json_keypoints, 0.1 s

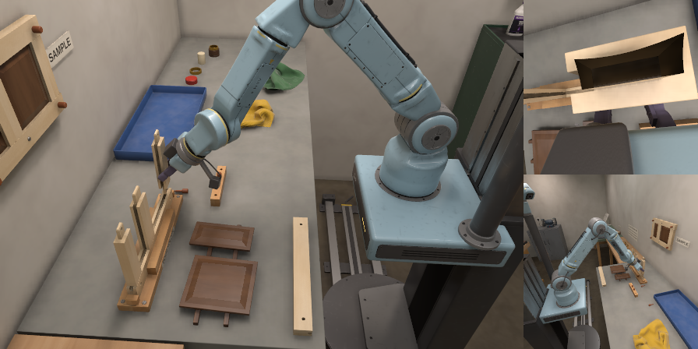R 667 114 135, 69 0 -72, 1 -100 1, 35. Base. Camera 408 843 745, 3 -77 -63, -100 -6 2
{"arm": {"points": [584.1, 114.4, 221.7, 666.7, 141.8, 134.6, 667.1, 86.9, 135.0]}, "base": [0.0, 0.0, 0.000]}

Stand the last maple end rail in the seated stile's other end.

{"arm": {"points": [584.3, 112.0, 215.3, 667.0, 122.0, 128.3, 667.1, 102.0, 128.4]}}
